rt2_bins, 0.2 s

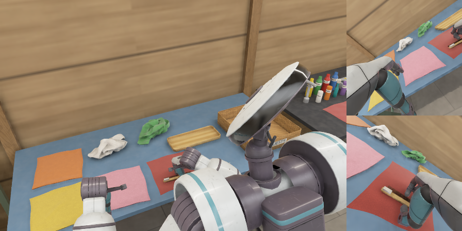R 646 28 813, 0 0 -100, 100 -7 0, 16, tips 24 32 134, 26 83 135, 9 54 93. L 501 426 957, 0 0 -100, -100 0 0, 119, tips 21 14 152, 30 -130 154, 6 -130 154. Base. Camera -342 420 1898, 78 -30 -55, -38 -92 -4

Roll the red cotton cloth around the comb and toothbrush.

0 128 128 134 128 128 128 214 128 126 128 127 131 128 128 128 128 128 128 128 128 128 128 0 128 128 128 128 128 128 128 128 128 128 128 128
